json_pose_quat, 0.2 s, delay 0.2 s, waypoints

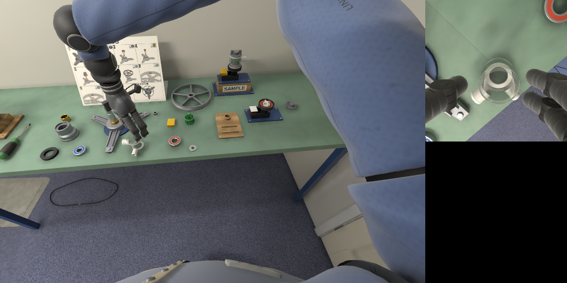R 613 303 100, -1 0 -100, -68 -73 0, 68, tips 0 -46 176, 15 45 178, -15 45 178. Base. Camera 133 -1 606, 64 0 -77, 0 -100 0
{"arm": {"position": [0.613, 0.303, 0.100], "rotation": [0.001, 0.930, -0.367, -0.003], "gripper": 0.068, "thumb": [0.000, -0.046, 0.176], "index": [0.015, 0.045, 0.178], "middle": [-0.015, 0.045, 0.178]}, "base": [0.000, 0.000, 0.000]}

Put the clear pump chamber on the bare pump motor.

{"arm": {"position": [0.599, 0.309, 0.072], "middle": [-0.015, 0.044, 0.178]}, "base": [0.000, 0.000, -0.001]}
